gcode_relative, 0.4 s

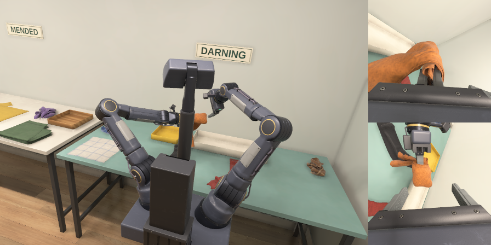R 429 -4 442, 59 49 -64, 50 41 77, 100. L 478 54 333, 63 -76 -15, -36 -45 82, 7. Base. Camera -789 -181 861, 89 22 -40, 28 -96 8

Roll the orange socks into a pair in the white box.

T2 G91 G1 X0.6 Y-4.2 Z-6.0 A15.2 B-15.1 C-5.3 S5.5
